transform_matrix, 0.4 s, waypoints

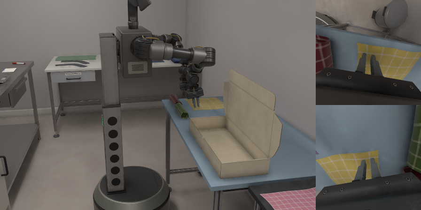R 474 -21 27, 20 9 -98, -98 6 -20, 14. L 483 170 25, 19 -6 -98, 98 -5 19, 14. Base. Camera -221 -1989 776, 20 92 -34, 98 -21 -1
right matrix: -0.037 -0.979 0.203 0.474 -0.995 0.055 0.086 -0.021 -0.095 -0.198 -0.975 0.027; gripper: 0.014
left matrix: 0.064 0.980 0.190 0.483 0.997 -0.053 -0.062 0.170 -0.051 0.193 -0.980 0.025; gripper: 0.014
base: 0.000 0.000 0.000

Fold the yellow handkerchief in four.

right matrix: -0.065 -0.997 0.036 0.543 -0.996 0.067 0.053 -0.034 -0.056 -0.032 -0.998 0.030; gripper: 0.030
left matrix: 0.070 0.997 0.022 0.551 0.996 -0.069 -0.056 0.178 -0.055 0.025 -0.998 0.030; gripper: 0.030
